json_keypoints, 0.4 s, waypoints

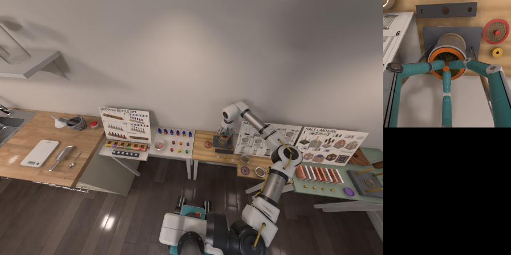R 646 -173 1004, 9 -11 -99, 50 86 -5, 8, tips 0 -11 198, 7 4 198, -9 5 198. Base. Camera 75 4 1879, 56 9 -82, 16 -99 0
{"arm": {"points": [635.6, -160.0, 1122.4, 639.4, -184.8, 1004.2, 653.2, -161.0, 1002.9], "thumb": [0.0, -11.2, 198.0], "index": [7.4, 4.5, 197.9], "middle": [-9.5, 4.9, 197.9]}, "base": [0.0, 0.0, 0.000]}

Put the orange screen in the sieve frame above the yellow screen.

{"arm": {"points": [636.2, -160.0, 1113.1, 641.9, -181.6, 994.8, 651.9, -164.3, 993.8], "thumb": [0.0, -3.3, 195.4], "index": [-2.4, -2.3, 193.7], "middle": [1.0, -1.8, 193.8]}, "base": [0.0, 0.1, 0.000]}
